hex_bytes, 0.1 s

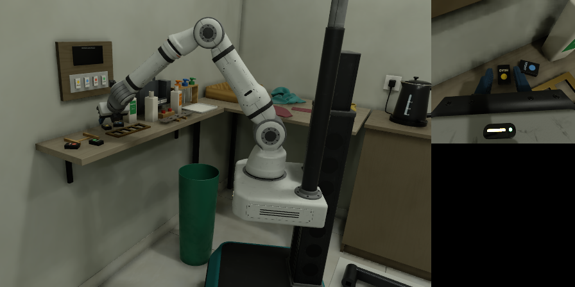R -422 391 1336, -47 65 60, 79 0 61, 40. Base. Camera 1231, 2 33 94, 100 -6 0

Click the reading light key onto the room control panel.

7E380183682C8027D0A3A800800800
